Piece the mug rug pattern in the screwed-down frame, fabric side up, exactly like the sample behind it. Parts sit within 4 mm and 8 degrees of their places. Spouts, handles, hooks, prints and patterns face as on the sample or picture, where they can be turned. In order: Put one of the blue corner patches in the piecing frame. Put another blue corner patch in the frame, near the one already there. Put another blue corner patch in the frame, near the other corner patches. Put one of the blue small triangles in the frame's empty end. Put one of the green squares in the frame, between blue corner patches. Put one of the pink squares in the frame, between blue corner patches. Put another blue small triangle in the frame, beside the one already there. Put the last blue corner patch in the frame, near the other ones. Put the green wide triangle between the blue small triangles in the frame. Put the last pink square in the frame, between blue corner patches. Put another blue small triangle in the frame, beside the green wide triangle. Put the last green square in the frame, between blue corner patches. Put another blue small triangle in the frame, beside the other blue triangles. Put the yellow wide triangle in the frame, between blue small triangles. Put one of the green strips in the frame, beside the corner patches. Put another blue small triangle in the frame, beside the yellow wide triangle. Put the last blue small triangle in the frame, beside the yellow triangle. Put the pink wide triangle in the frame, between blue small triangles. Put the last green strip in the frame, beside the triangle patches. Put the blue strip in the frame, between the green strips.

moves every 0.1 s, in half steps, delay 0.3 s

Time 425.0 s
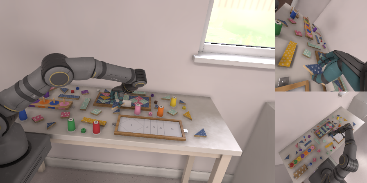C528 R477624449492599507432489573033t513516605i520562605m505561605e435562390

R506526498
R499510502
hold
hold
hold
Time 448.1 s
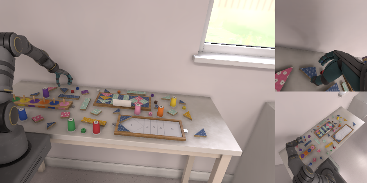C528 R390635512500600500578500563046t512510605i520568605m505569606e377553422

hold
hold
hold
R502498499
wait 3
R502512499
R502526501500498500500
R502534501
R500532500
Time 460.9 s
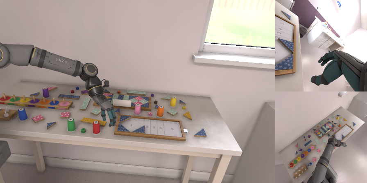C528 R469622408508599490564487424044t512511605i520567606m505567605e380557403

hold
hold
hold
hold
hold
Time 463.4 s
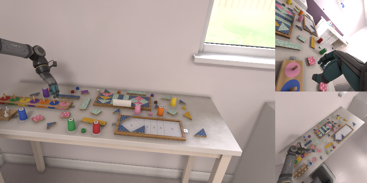C528 R396622458504600496569494428032t512517605i520562606m505561605e338554411

R402500584503498503500
R402500584503498503500
R404502583503496503500
R409510578503496503500
R418522569
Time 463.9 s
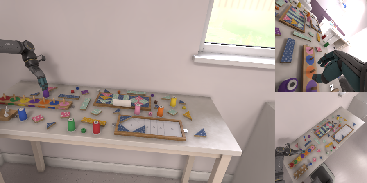C528 R374622477502600498571497429032t512517605i520562606m505561605e332562419

R443544546503498503500
R468562526
R490560509
R499546502
R502526501500500500500
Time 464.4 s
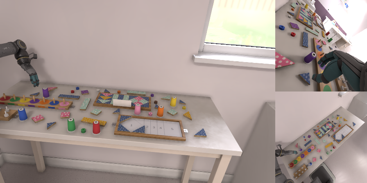C528 R357626491501600499572499431032t512517605i520562606m505561605e330581429

hold
hold
R500498500
hold
R499500498
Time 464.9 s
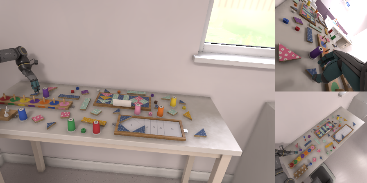C528 R355635492500600499572500431032t512517605i520562606m505561605e329585430

R499512496
R498524494
R498532494
R499530496
R500524500
R502516499
hold
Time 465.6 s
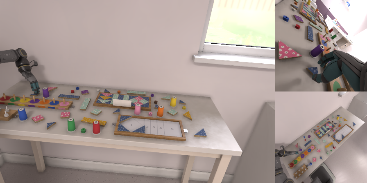C528 R355638492500600500572500431032t512517605i520562606m505561605e328584430

R502502499
hold
Rt500503500i500496500m500497500
Rt500506500i500494500m500495500
Ri500494500m500495500
Rt500505500i500494500m500495500
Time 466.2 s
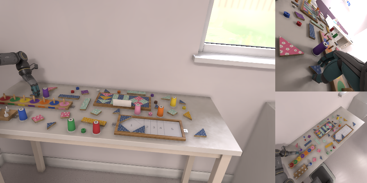C528 R355642491500600500572500431032t512517605i520562606m505561605e328584430

Rt500505500i500494500m500495500
Rt500500499i500494500m500495500
Rt500503499i500498499m500499499
hold
Rt501505499
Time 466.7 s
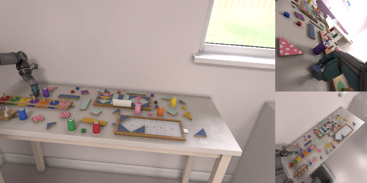C528 R355642491500600500572500431019t512522605i520554606m505555606e328584430

hold
hold
hold
hold
hold
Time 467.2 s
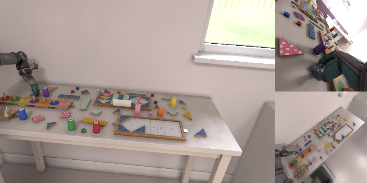C528 R355642491500600500572500431019t513523604i520554605m505555605e328584430

R502498499
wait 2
R502462499
R502422499
R502390499
R501392498
R501424498
hold
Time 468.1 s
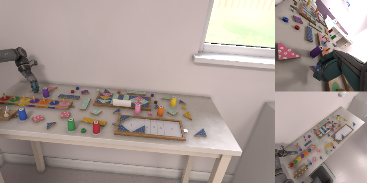C528 R355637491500600500572500431019t513523604i520554605m505555605e328583430

hold
hold
R500500500
hold
B499498500
B498492500
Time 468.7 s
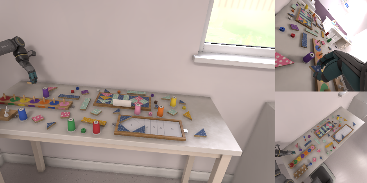C528 R355622491500600500572500431019t513523604i520554605m505555605e330581429

B495483500
B492474500
B489465500
B487457500
B485449500
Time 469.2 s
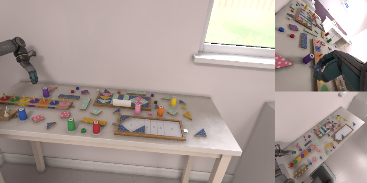C528 R356622491500600500572499431019t513523604i520554605m505555605e332582429

B483443501
B481437501
B479433501
B478430500
B478428500
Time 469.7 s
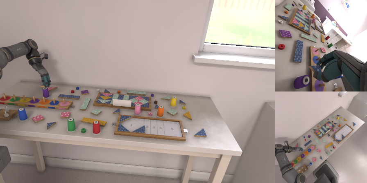C528 R379622483500600500572499431019t513523604i520554605m505555605e354582421

B478426500
B478426500
B478428500
B479432501
B480436501
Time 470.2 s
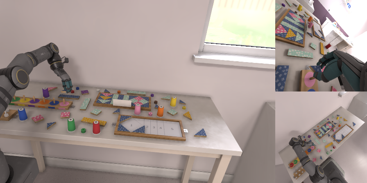C528 R413622470500600500573500431019t513523604i520554605m505555605e388582408

B482441500
B484446500
B486453500
B488461501
B491470500
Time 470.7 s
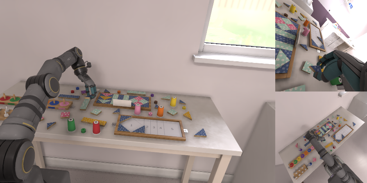C528 R446622458500600500573500431019t513523604i520554605m505555605e420582397

B494479500
B496489500
hold
hold
hold
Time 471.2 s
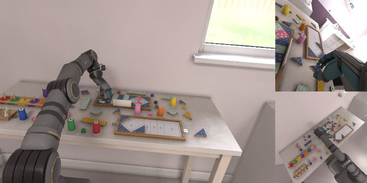C528 R463622452500600500573500431019t513523604i520554605m505555605e438582390

hold
hold
R514498498500494500500
R530500497499484498500
R558498493498472499500
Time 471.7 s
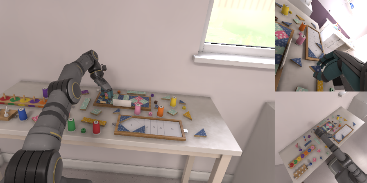C528 R464622451500600500573500431019t513523604i520554605m505555605e439582390

R578500489497462497500
R593498489497456497500
R597498488498452494500
R597498488498452494500
R597498488498452494500
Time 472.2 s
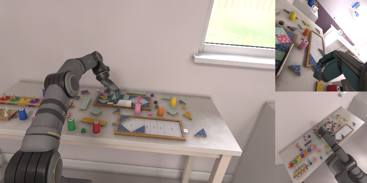C528 R475622450501600498583498445019t513523604i520554605m505555605e439574386

R597500488499452496500
R597498488501452496500
R597498488500452494500
R597498488500452494500
R597500488500454494500
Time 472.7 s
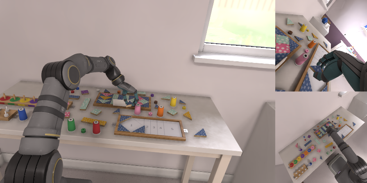C528 R496622448505600498598494479019t513523604i520554605m505555605e443562379

R597500488501454496500
R597498488503454495500
R597498488503452495500
R597500488503452495500
R597500488503452495500
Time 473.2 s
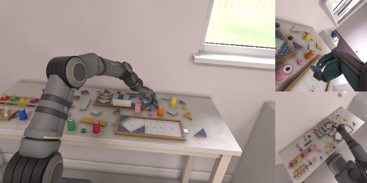C528 R517622445510600500598490515019t513523604i520554605m505555605e450556373

R597500488503452495500
R596502486503452495500
R590514487503456495500
R580530488503460497500
R556552493503472497500
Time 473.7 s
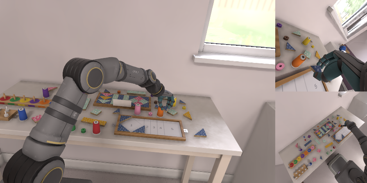C528 R539622442512599506586487549019t513523604i520554605m505555605e463555367

R532566495504484499500
R510564499502494499500
R502548499
R500526500
hold
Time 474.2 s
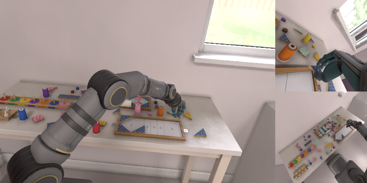C528 R552632441512599511572484567019t513523604i520554605m505555605e479562362

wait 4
R499498502
hold
hold
hold
R502500499
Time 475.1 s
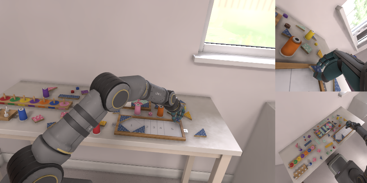C528 R552637441512599511572484567019t513523604i520554605m505555605e481564363

R504502499
R505504496
R503508497
R502512499
R500514500
R500514500
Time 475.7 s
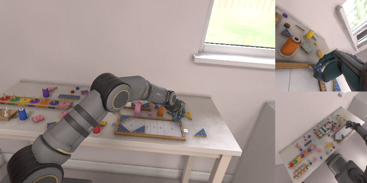C528 R553637440512599511572484567019t513523604i520554605m505555605e481564363

R498512501
hold
Rt500502500
R500500500t500501500i500499500
Rt500499500i500501500m500501500
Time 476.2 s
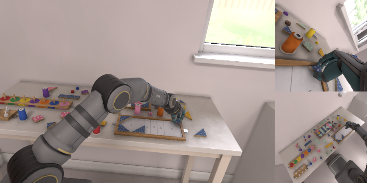C528 R553640440512599511572484567019t513523604i520554605m505555605e481565363

Rt500499500i500502500m500502500
Rt500498500i500503500m500503500
Rt500497500i500503500m500503500
Ri500504500m500503500
hold
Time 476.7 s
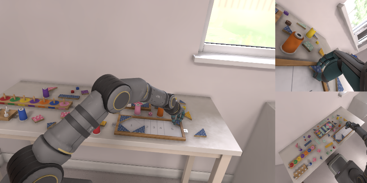C528 R553640440512599511572484567022t512522605i521556605m505557605e481566364

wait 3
R503500503
R506500507
R506500507
R506498507
hold
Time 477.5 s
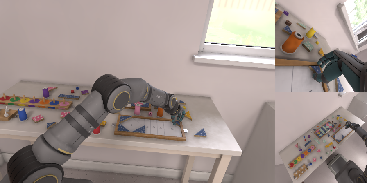C528 R553640440512599511572484567028t512519605i521560605m505560605e481566364

R503500503
hold
hold
hold
R498482499
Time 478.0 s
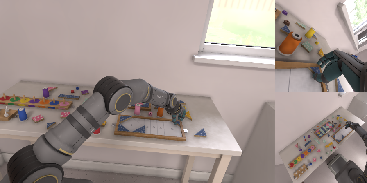C528 R554640442512599511572484567028t512519605i521560605m505560605e482567364

R497466497t501498500i499502500m500502500
R495444497t500492500i499508500m500508500
R489436499501504502500t500489500i500511500m500511500
R468424505501510502500
R438424510499518502500t500495500
R407446516497528503500e413450518
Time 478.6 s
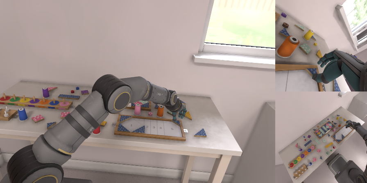C528 R554637441512599511572484567031t513518605i520561605m505561605e482565363

R386474518495534504500
R376494519495538506500
R374498519497538505500
R374498519497540505500
R374500519497540505500
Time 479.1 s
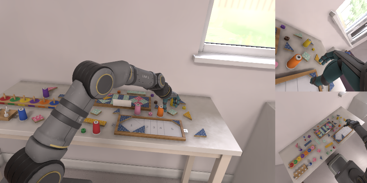C528 R540622443512599508582486556051t512508605i520571605m505571605e468555365

R374500519497540505500
R374500519497538505500
R374500519498538507500
R374500517498538507500
R376500517498538507500
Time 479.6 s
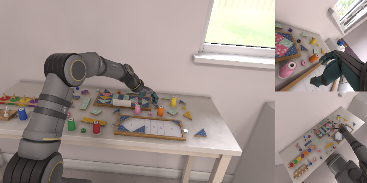C528 R512622447509599503595490530051t512508605i520571605m505571605e449553369

R376500517498538507500
R376500519500538506500
R374502519500538506500
R374510519500538506500
R378522518500538506500
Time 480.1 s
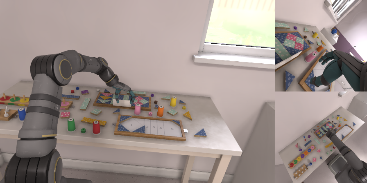C528 R484622451506600500600494501051t512508605i520571605m505571605e438556374

R396546515502534506500
R416564511501526504500
R449564505501516504500
R476548503
R496524501
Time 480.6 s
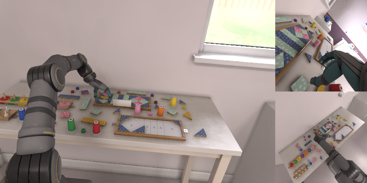C528 R457625455502600500596498472051t512508605i520571605m505571605e430568382

R502510499
hold
hold
hold
hold
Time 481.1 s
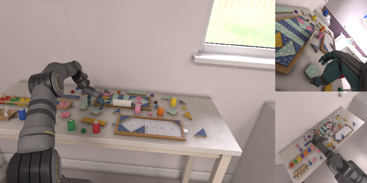C528 R450635456500600500594500465051t512508605i520571605m505571605e427574385

hold
R504500499
hold
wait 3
R498474494
R496446487
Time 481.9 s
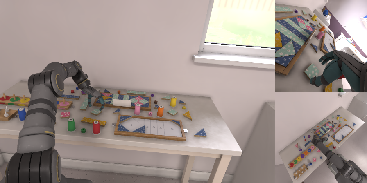C528 R450635456500600500594500466051t512508605i520571605m505571605e427574385

R492416473
R490408466
R488426466
R492454475
R495482485
hold
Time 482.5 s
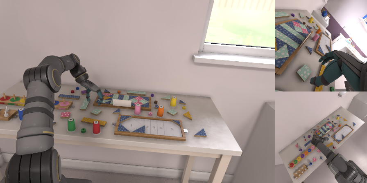C528 R449624452500600501594500466051t512508605i520571605m505571605e427566380

hold
hold
R504526507498504501500
R507554517498506501500
R513578528498512501500
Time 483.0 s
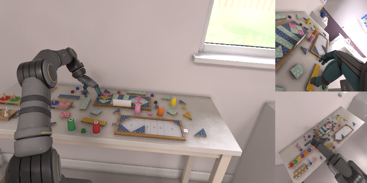C528 R447618448500600500594500466051t512508605i520571605m505571605e426562377

R515580535500514500500
R514566533500514500500
R512548526502510499500
R507526515
hold
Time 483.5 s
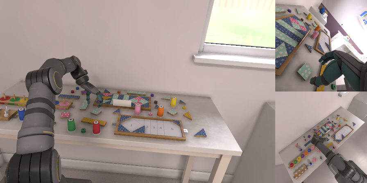C528 R449631453500600499591500459051t512508605i520571605m505571605e427571383

hold
hold
R502510499
R502522499
R500532500
R500530500
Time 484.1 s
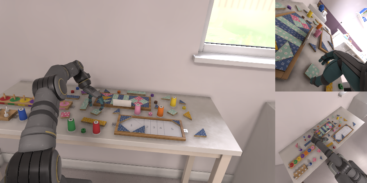C528 R450635456500600500590500456051t512508605i520571605m505571605e429578387

R500524500
R502516499
hold
hold
hold
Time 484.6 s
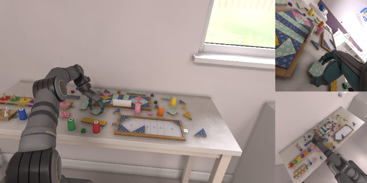C528 R450641456500600500590500456051t512508605i520571605m505571605e428580388

Rt500503500i500497500m500497500
Rt500505500i500495500m500495500
Rt500505500
Rt500505500i500495500m500495500
Rt500504500i500495500m500495500
Rt500504500i500495500m500495500
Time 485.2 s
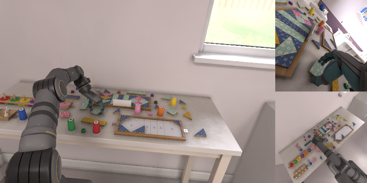C528 R450642456500600500590500456045t512511605i520568605m505568605e428580388

Rt500502500i500499500m500499500
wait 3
R502474499t500504499i499498499
R502450499500498500500
R507434496500488500500
R512440492498478499500
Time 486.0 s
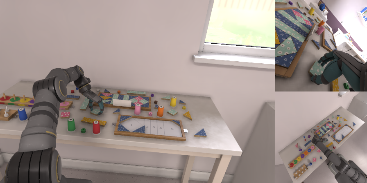C528 R450642456500600500590500456040t512512605i520565606m505565605e428580388

R517458488498466499500e500434466
R521478487499458498500
R523494487499454498500
R523500487499452498500t501503500i500498500m500498499
R523500487499454496500
